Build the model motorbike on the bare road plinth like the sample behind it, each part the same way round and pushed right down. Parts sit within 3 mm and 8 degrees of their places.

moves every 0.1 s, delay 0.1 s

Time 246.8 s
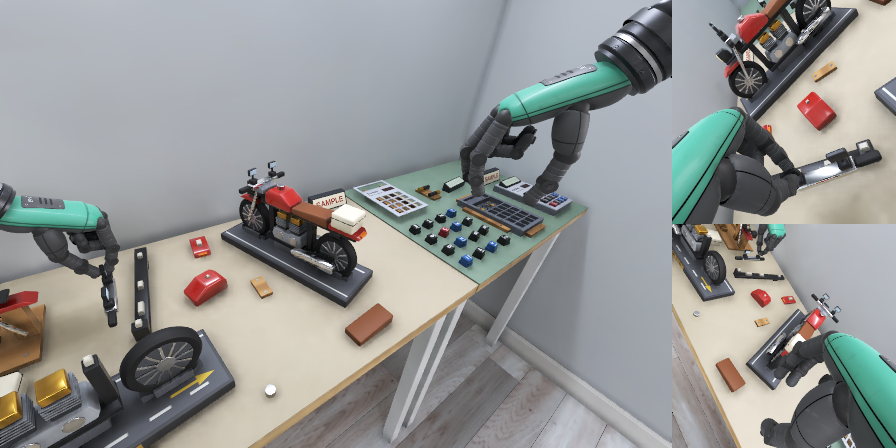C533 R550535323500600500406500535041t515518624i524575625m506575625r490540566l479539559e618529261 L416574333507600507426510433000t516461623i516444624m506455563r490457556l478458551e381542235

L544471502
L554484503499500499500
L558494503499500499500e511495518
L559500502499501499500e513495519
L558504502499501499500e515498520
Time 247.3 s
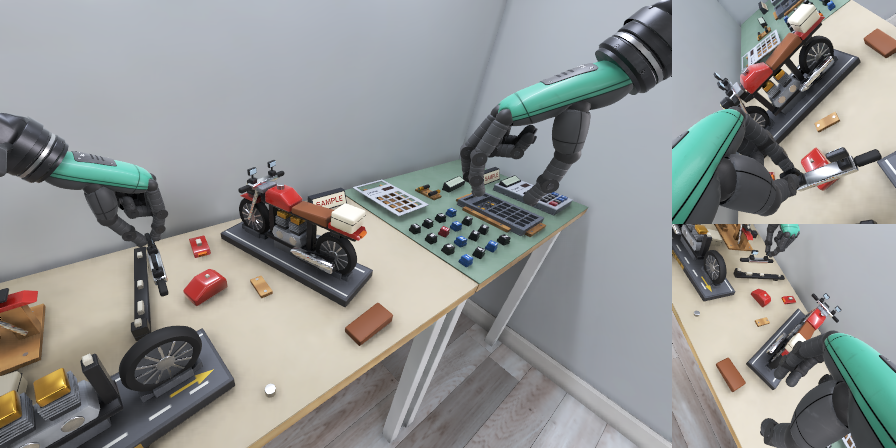C533 R550534322500600500406500535041t515518624i524575625m506575625r490540566l479539559e618529261 L441566334507600505426509433000t516461623i516444624m506455563r490457556l478458551e386538244

L552518502499500499500e514504518
L544532501
L528540501
L513541500500500499500
L504535499
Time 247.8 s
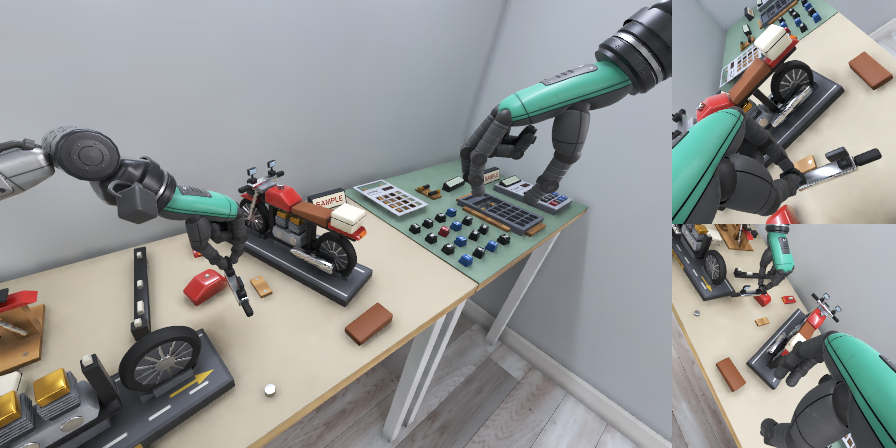C533 R550534322500600500406500535041t515518624i524575625m506575625r490540566l479539559e617529261 L463582335509600503426508433000t516461623i516444624m506455563r490457556l478458551e392544250

L500526499
L499514500
hold
hold
hold
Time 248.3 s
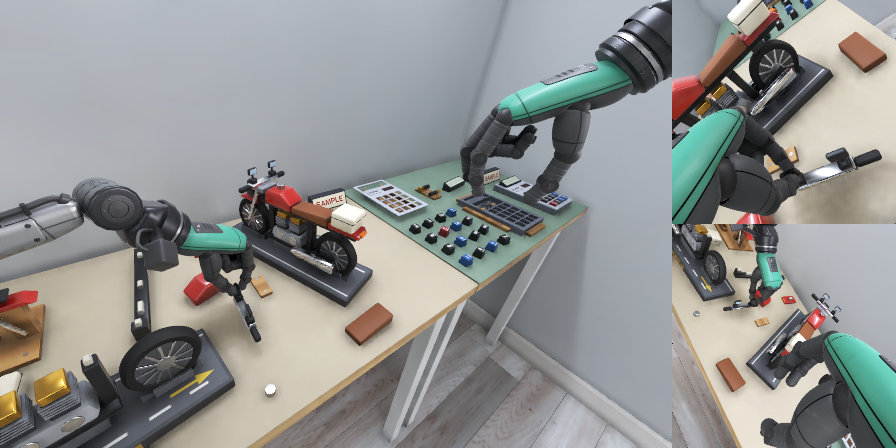C533 R550534323500600500406500535041t515518624i524575625m506575625r490540566l479539559e618529261 L463590335509600503426509433000t516461623i516444624m506455563r490457556l478458551e392547250

L500505499e500498500
L499511499499500501500t502489496
L499511500
L500509500
L500505500
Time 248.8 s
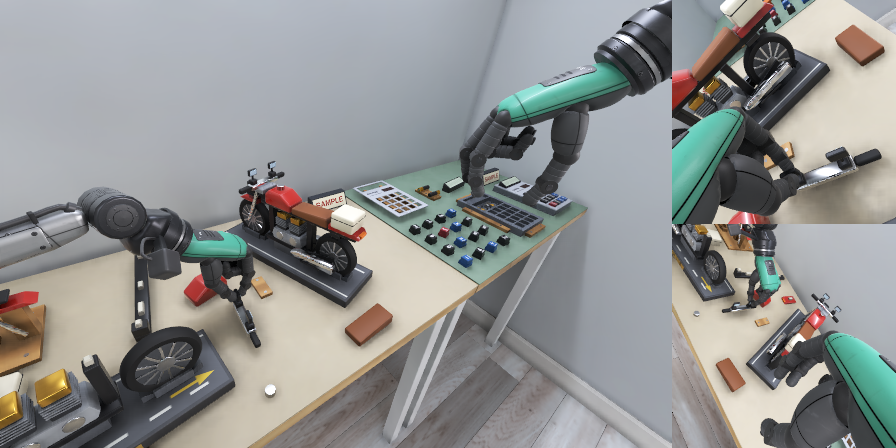C533 R550535323500600500406500535041t515518624i524575625m506575625r490540566l479539559e618529261 L463594335508600502426508433000t516460623i516444624m506455563r490457556l478458551e393548250

hold
hold
hold
hold
L500500500501500499500
L500501500
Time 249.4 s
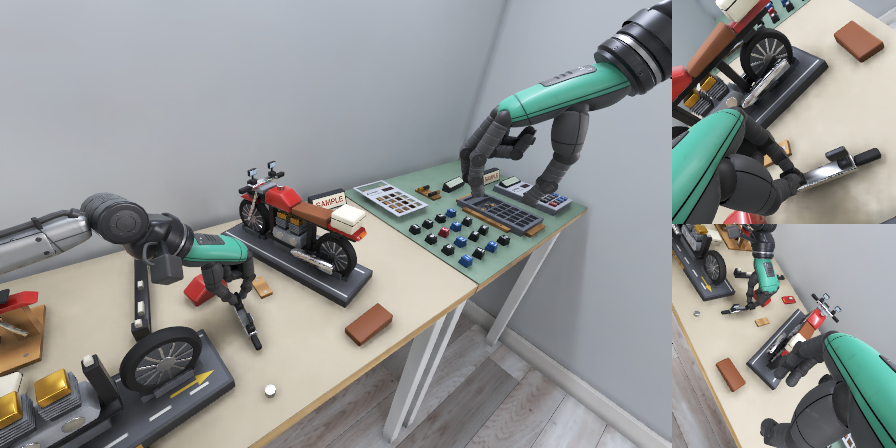C533 R550535323500600500406500535041t515518624i524575625m506575625r490540566l479539559e618529261 L463595335509600503426508433000t516460623i516444624m506455563r490457556l478458551e392549250

L500503500
L500503500
L500503500
L500502500
hold
L500500500
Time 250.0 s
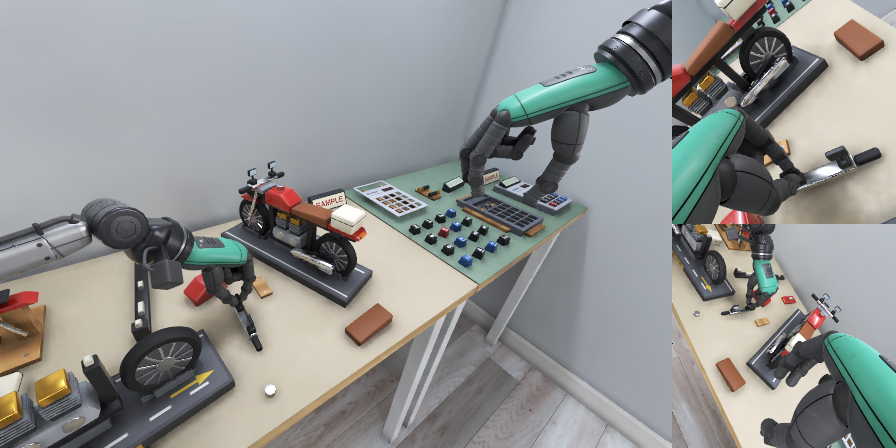C533 R550535323500600500406500535041t515518624i524575625m506575625r490540566l479539559e618529261 L463596335509600503426509433000t516460623i516444624m506455563r490457556l478458551e392549250

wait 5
L500499499
Lt501492497i501508497
Lt500497499i500503499
Lt500501500i500499500
Lt500501500
Lt500502500i500498500
Lt500502500i500498500
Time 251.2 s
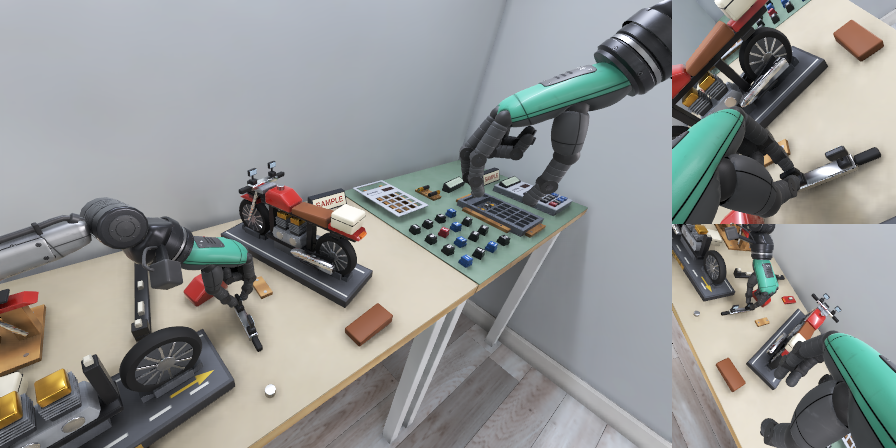C533 R550535323500600500406500535041t515518624i524575625m506575625r490540566l479539559e618529261 L463596335509600503426509433000t516463623i516442624m506455563r490457556l478458551e392549250

Lt500507500i499494500m500500502r500501501l500501501
Lt500508501i499493501r500501502
Lt500508501i499494501m500501507r500502506l501502505
Lm500501504r500501504l501501504
Li500498500m500501507r500502504
Lm500500505r500502503l500500502
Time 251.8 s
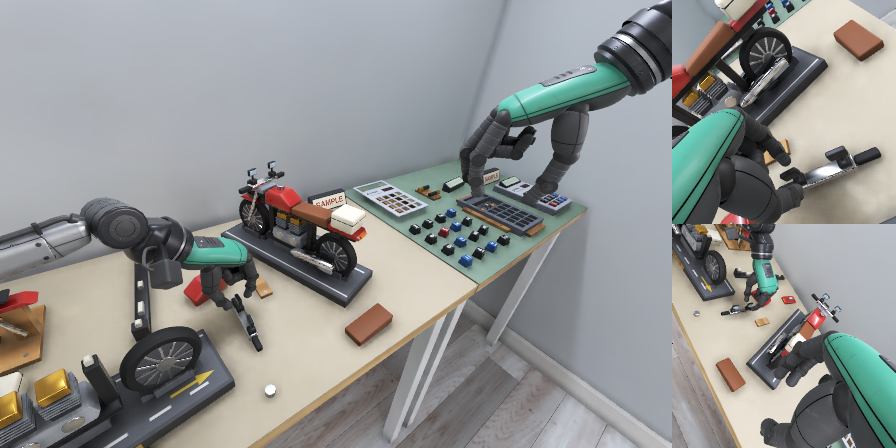C533 R550535323500600500406500535041t515518624i524575625m506575625r490540566l479539559e618529261 L463596335509600503426509433012t515472624i515434625m506457569r490460561l479460555e392549250

L500498500m500500505r500501503
L500491500l500500502
L500482500r500500502
L500473499r500499502l500500502
L500466500
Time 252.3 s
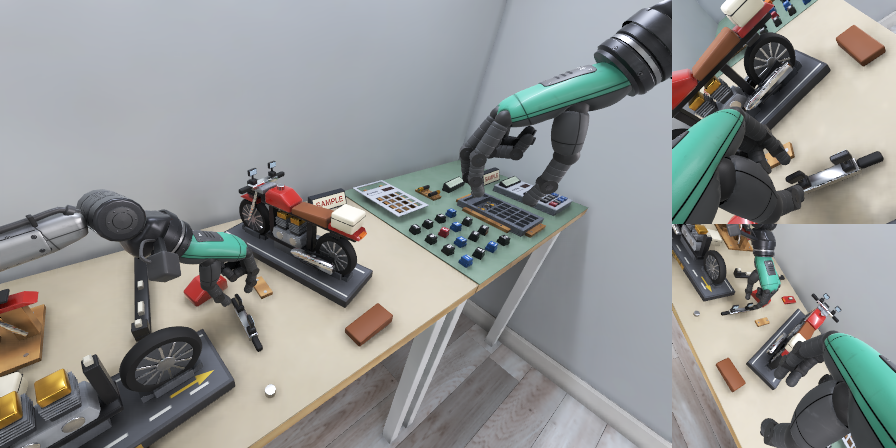C533 R550535323500600500406500535041t515518624i524575625m506575625r490540566l479539559e618529261 L463591335509600503426509433012t515473624i515433625m506457574r490461565l478460558e392547250

L500463500l501500501
L501467500l501500501
L500473500e501486502
L500480500
L500488500
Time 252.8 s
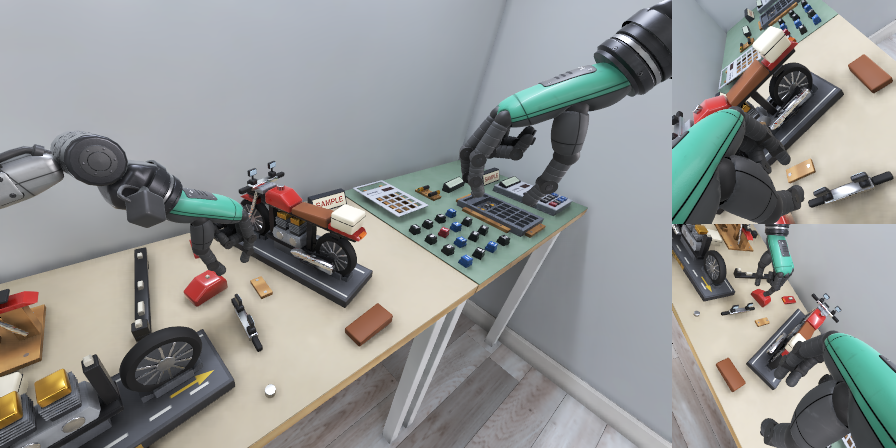C533 R550535323500600500406500535041t515518624i524575625m506575625r490540566l479539559e618529261 L463573335509600503426509433012t515473624i515433625m506457574r490460566l479461559e392540251

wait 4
L500500499
hold
hold
hold
Lt499505501i500494502m499500505
Lt499516502i501482503m499496522
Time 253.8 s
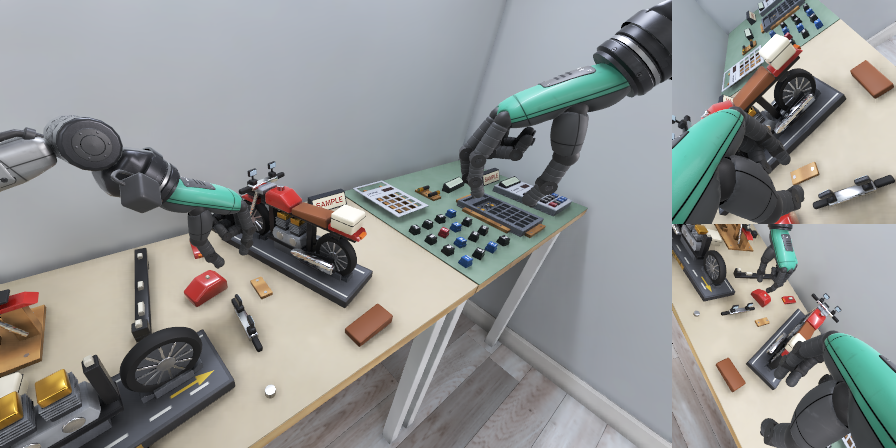C533 R550535323500600500406500535041t515518624i524575625m506575625r490540566l479539559e618529261 L463573335509600503426509433017t515475625i515429627m506457577r490460566l479461560e392540251

Lt500529501i504472501m498473543
Lt500533498i504471497m499448544
Lt501524496i506479496m500448526
Lt500512497i505489497m502463507
Lm502482500
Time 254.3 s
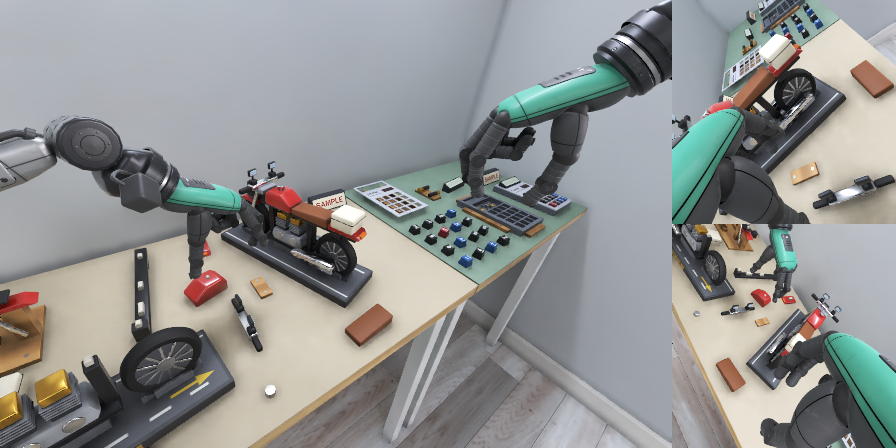C533 R550535323500600500406500535041t515518624i524575625m506575625r490540566l479539559e618529261 L463573335509600503426509433096t515511623i522395624m505401626r490460566l479461560e392540251

hold
L498499501t500496501i501503501m500504500
L492495506500502501500t500490502i500508501m500512500
L484490513500504502500t500488501i500511500m500512500
L475483521501508504500t500488500m500512500
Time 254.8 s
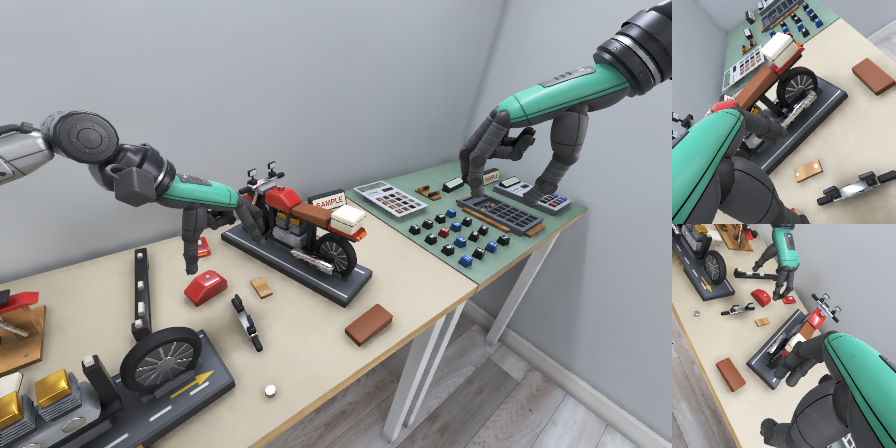C533 R550535323500600500406500535041t515518624i524575625m506575625r490540566l479539559e618529261 L460571338508600503424508435083t515503625i523405627m506405625r490460566l479461560e394540252

L468479526501511505500t500491500m500512500
L467478527501511506500t500490500i500506499m500512500
L469481525501510506500t500488500i500511500m500512500
L474483520501508504500t500490500i500512500m500511500
L481488515501505503500t500491500i500512500m500505500
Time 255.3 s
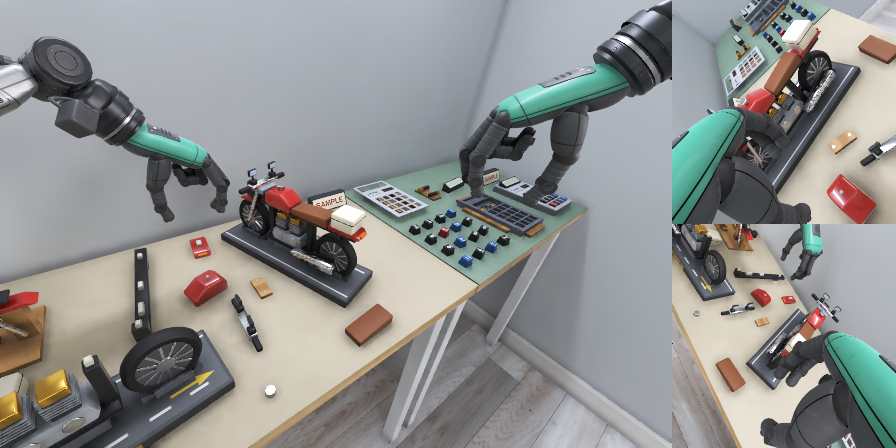C533 R550535323500600500406500535041t515518624i524575625m506575625r490540566l479539559e618529261 L442560352499600504413501451047t515485625i523420625m506425625r490460566l479461560e405534261

L489493508t500501500i500501500
Lt500495499i500502500m500504499r500500499l500500499
Lt500498500i500504500m500502500r500500501l500501500
Lt500499500i500502500m500501500r500500501
Lt500495500i500503500m500502500r500500499 B500501500
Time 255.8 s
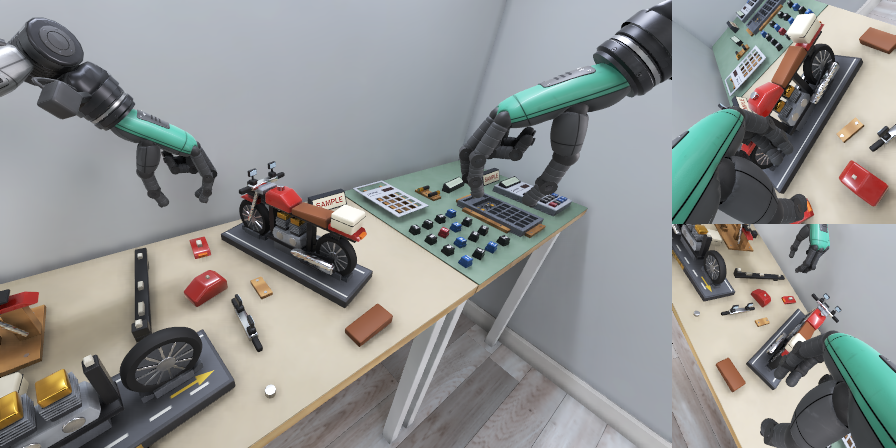C533 R550535323500600500406500535041t515518624i524575625m506575625r490540566l479539559e618529261 L440559353498600504412500452040t515481625i523425625m506427625r490460566l479461559e408532263

L500499500500501500500t500498500m500501500r500500499 B497508500
Lt500492499i500504499m500503499r500500498l500499499 B492520501
L498499498t500501500i500501500m500498500r500500501l500499500 B486532501
Lr500500501 B483539501
B483540501
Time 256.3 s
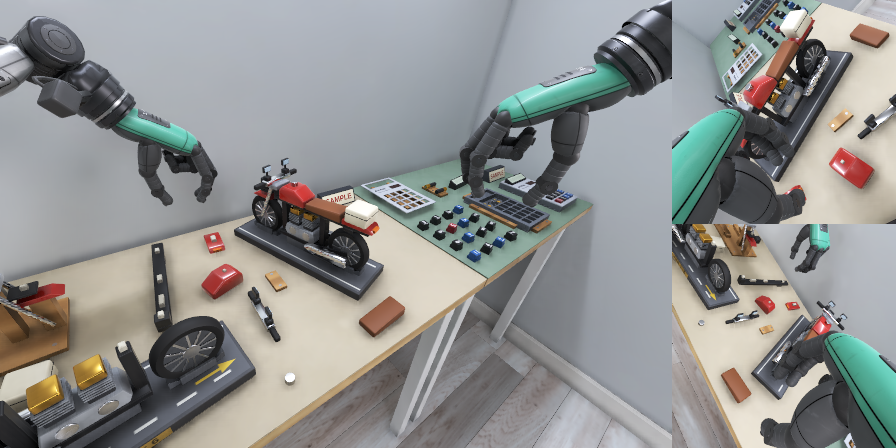C533 R550535323500600500406500535041t515518624i524575625m506575625r490540566l479539559e620529263 L441559353498600504412501453037t515479624i523427625m506427625r490460566l478461559e411532265

B486535501
B490524501
B496510500
hold
hold
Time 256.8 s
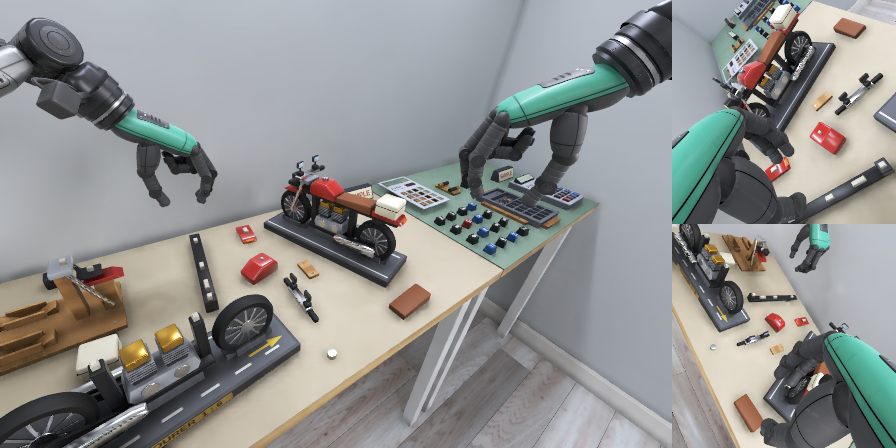C533 R550535323500600500406500535041t515518624i524575625m506575625r490540566l479539559e617529261 L440559353498600504412501453038t515480624i523427625m506427625r490460566l478461559e408532263

hold
hold
hold
hold
hold
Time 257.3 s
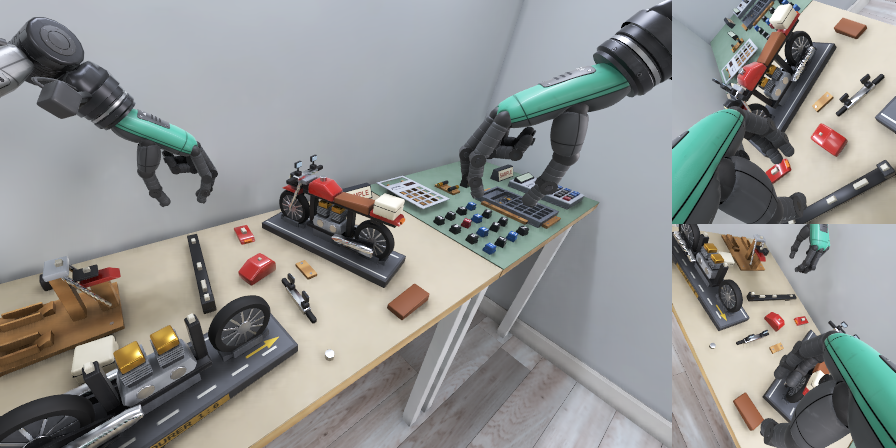C533 R550535323500600500406500535041t515518624i524575625m506575625r490540566l479539559e618529261 L440559353498600504412500453038t515480624i523427625m506427625r490460566l478461559e408532263

hold
hold
L500511499
L500525499
L499541500
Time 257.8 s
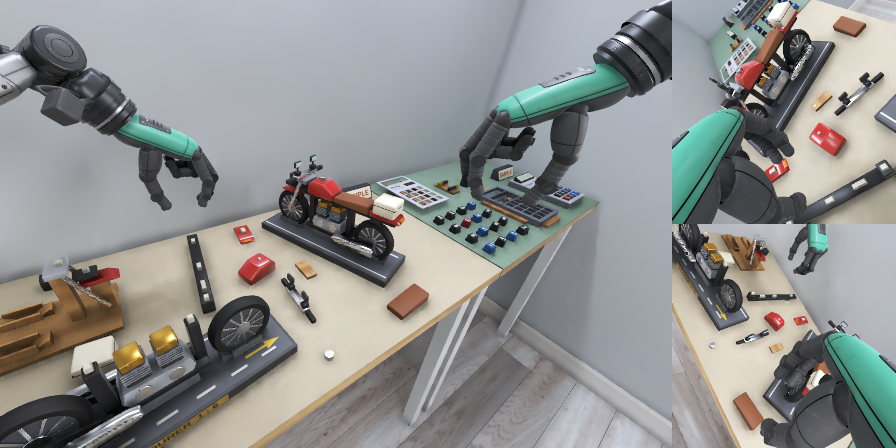C533 R550535323500600500406500535041t515518624i524575625m506575625r490540566l479539559e618529261 L441564353498600504412500453038t515480624i523427625m506427625r490460566l478461559e407535263

L500550500
L500553500
L500548499e497520496
L500539499e498514497
L500527499
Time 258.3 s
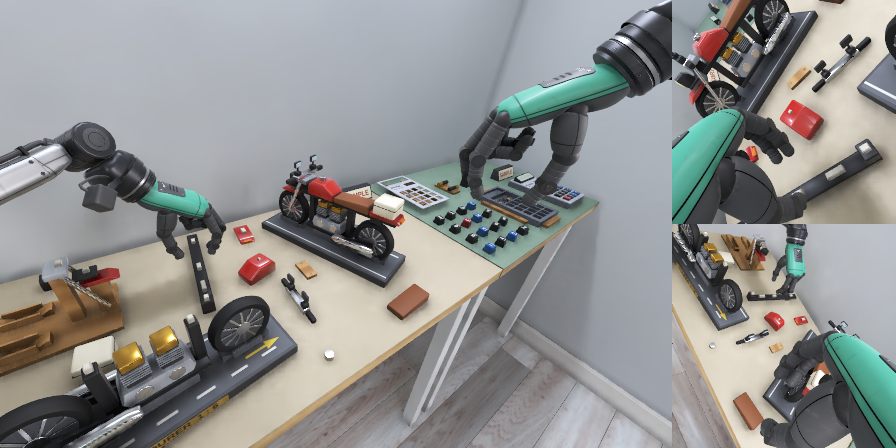C533 R550535323500600500406500535041t515518624i524575625m506575625r490540566l479539559e618529261 L440591353498600504412500453038t515480624i523427625m506427625r490460566l478461559e405547261

L500515499
L500504500
hold
hold
L500510500
L500520500500499499500
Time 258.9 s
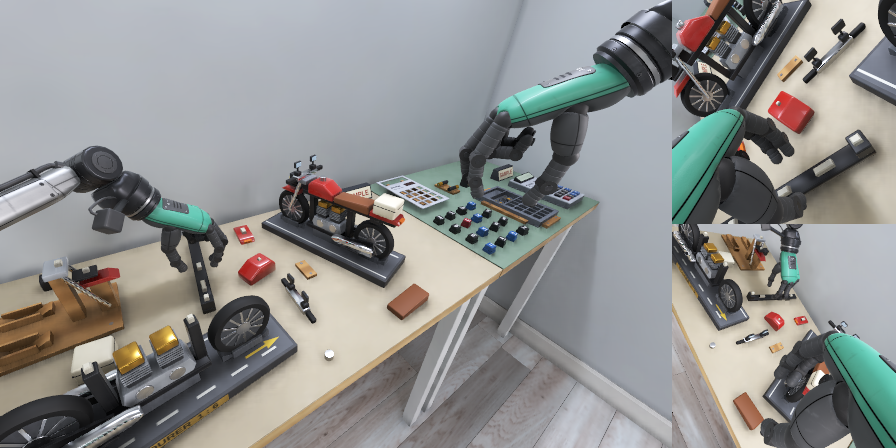C533 R550535323500600500406500535041t515518624i524575625m506575625r490540566l479539559e618529261 L440594353498600504412501453038t515480624i523427625m506427625r490460566l478461559e405549261

L499522500
L499517500500500500500
L500510500
hold
hold
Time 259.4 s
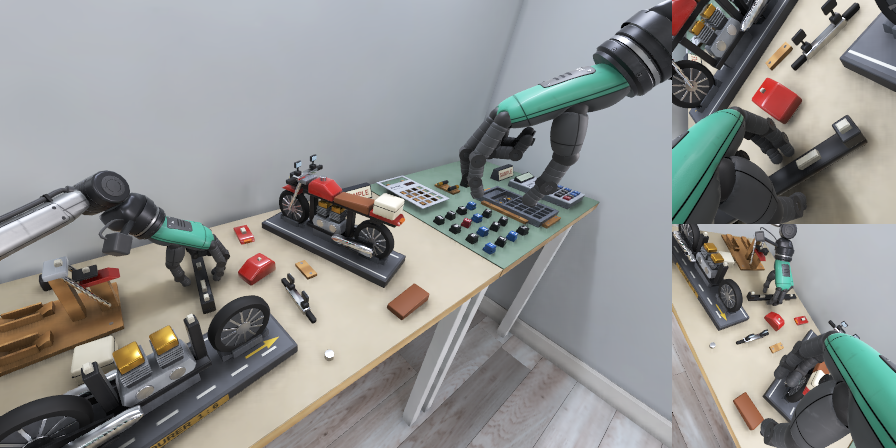C533 R550535323500600500406500535041t515518624i524575625m506575625r490540566l479539559e618529261 L440603354499600504412501452038t515480624i523427625m506427625r490460566l478461559e406553261

Lt500497500i500503500m500502500
Lt500495500i500505500m500505500
Lt500495500i500505500
Lt500495500i500505500m500505500
Lt500496500i500505500m500505500
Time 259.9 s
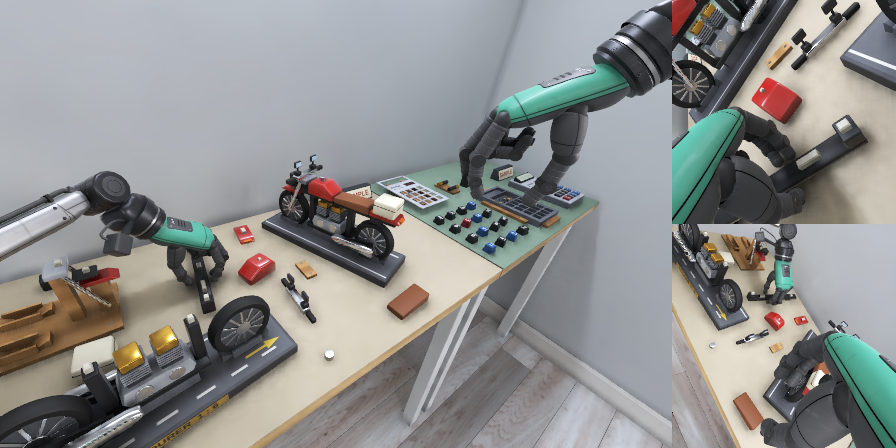C533 R550535323500600500406500535041t515518624i524575625m506575625r490540566l479539559e618529261 L440603353499600504412501452027t515474624i523433625m506432625r490460566l478461559e406553261

Lt500496500i500505500m500505500
Lt500496500i500505500m500505500
Lt500496500i500506500m500505500
Lt500499500i500501500m500501500
Lt501489497i499505498m500503498r500500499l501500499
